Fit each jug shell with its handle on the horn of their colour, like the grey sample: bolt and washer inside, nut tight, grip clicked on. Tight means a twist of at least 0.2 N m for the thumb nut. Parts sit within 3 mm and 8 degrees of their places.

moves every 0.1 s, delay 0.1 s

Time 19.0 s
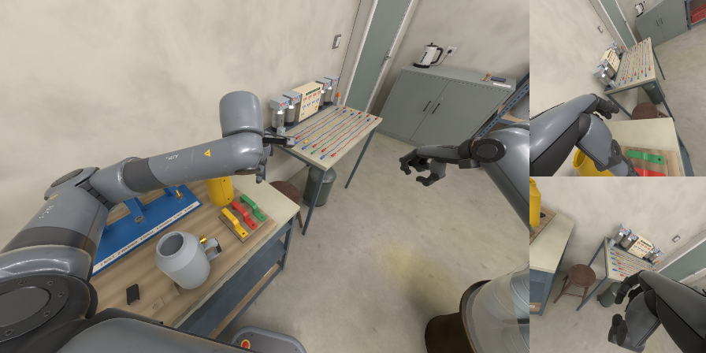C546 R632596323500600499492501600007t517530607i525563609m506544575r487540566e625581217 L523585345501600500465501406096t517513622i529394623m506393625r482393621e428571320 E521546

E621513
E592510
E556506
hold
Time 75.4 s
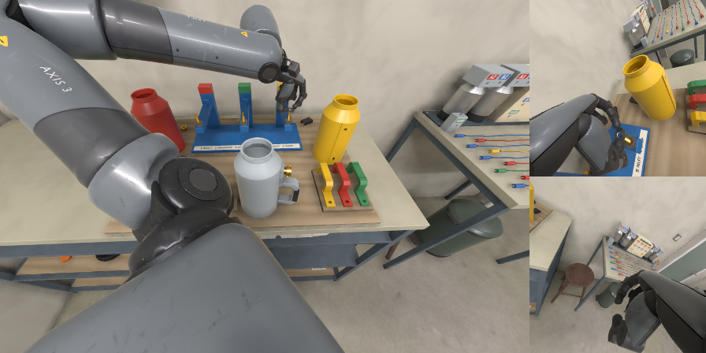C550 R663550240500600500546501589007t517530607i525563609m506544575r487540566e611559164 L522571374501600501432501427008t517472608i525439609m506456565r487458558e427510311 E553550

L500509500
L500512500
L500513500
L500512500
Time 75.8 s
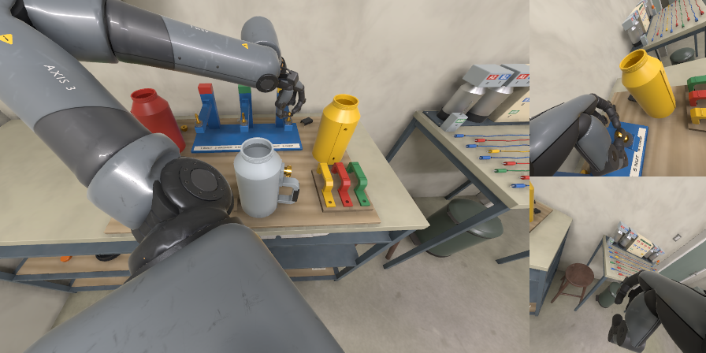C550 R663550240500600500546501589007t517530607i525563609m506544575r487540566e611559164 L522575374501600501432501427008t517472608i525439609m506456565r487458558e427510311 E553550

L500509500
L500505500
L499502500
hold
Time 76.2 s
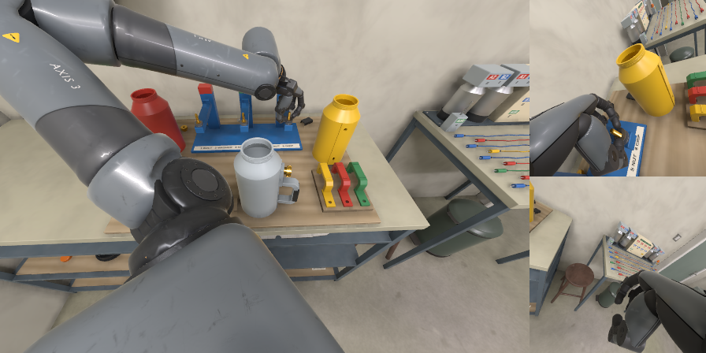C550 R663550240500600500546501589007t517530607i525563609m506544575r487540566e611559164 L522578374501600501432501427008t517472608i525439609m506456565r487458558e428510312 E553550

L500500500
hold
Lt501497498i500503499
Lt500499500i500501500
Lt500501500i500499500
